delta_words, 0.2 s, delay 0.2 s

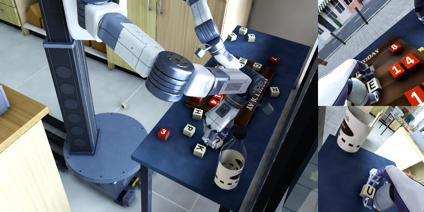R 211 806 679, 0 100 0, -82 0 -57, 28, tips 15 25 125, 24 69 125, 6 68 126, -10 40 66, -22 39 59. L 278 792 947, 4 100 0, -87 3 50, 32, tips 16 -23 124, 24 -70 125, 6 -70 125, -10 -43 56, -22 -42 51. Base. Camera 1588, 2 69 72, 100 -3 0

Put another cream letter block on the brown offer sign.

R right 0 close 18t502520494i499492498m500491496r500500496l501501496 L up 1 open 6t499503500i500497500m500497500r500502507l500502506 B500500500
